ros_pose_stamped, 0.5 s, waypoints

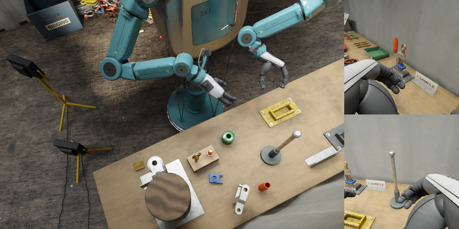R 380 -76 261, 7 70 -71, 100 -10 0, 61, tips 15 9 124, 21 84 126, 4 84 125. L 439 94 258, 65 -30 -70, -42 -91 0, 61, tips 15 -9 124, 21 -85 125, 4 -85 125. Base. Camera 727 -434 1050, -42 13 -90, 44 89 -8
right_pose: {position: {x: 0.3803, y: -0.0765, z: 0.2613}, orientation: {x: -0.685, y: -0.621, z: -0.283, w: 0.256}}
right_gripper: {position: 0.0609}
right_thumb: {thumb_x: 0.0151, thumb_y: 0.0085, thumb_z: 0.1245}
right_index: {index_x: 0.0213, index_y: 0.0845, index_z: 0.1256}
right_middle: {middle_x: 0.0042, middle_y: 0.0843, middle_z: 0.1252}
left_pose: {position: {x: 0.4388, y: 0.0942, z: 0.2579}, orientation: {x: 0.902, y: -0.196, z: 0.377, w: 0.083}}
left_gripper: {position: 0.0611}
left_thumb: {thumb_x: 0.0147, thumb_y: -0.0088, thumb_z: 0.1244}
left_index: {index_x: 0.0209, index_y: -0.0846, index_z: 0.1252}
left_middle: {middle_x: 0.0044, middle_y: -0.0852, middle_z: 0.1250}
base: {forward: 0.0000, left: 0.0000, turn_left: 0.000}

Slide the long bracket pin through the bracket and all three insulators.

right_pose: {position: {x: 0.3803, y: -0.0784, z: 0.2611}, orientation: {x: -0.685, y: -0.620, z: -0.284, w: 0.257}}
right_gripper: {position: 0.0612}
right_thumb: {thumb_x: 0.0152, thumb_y: 0.0086, thumb_z: 0.1245}
right_index: {index_x: 0.0214, index_y: 0.0847, index_z: 0.1256}
right_middle: {middle_x: 0.0042, middle_y: 0.0842, middle_z: 0.1251}
left_pose: {position: {x: 0.4389, y: 0.0915, z: 0.2580}, orientation: {x: 0.902, y: -0.196, z: 0.376, w: 0.082}}
left_gripper: {position: 0.0616}
left_thumb: {thumb_x: 0.0148, thumb_y: -0.0089, thumb_z: 0.1244}
left_index: {index_x: 0.0209, index_y: -0.0845, index_z: 0.1252}
left_middle: {middle_x: 0.0044, middle_y: -0.0856, middle_z: 0.1250}
base: {forward: -0.0061, left: 0.0390, turn_left: 0.024}
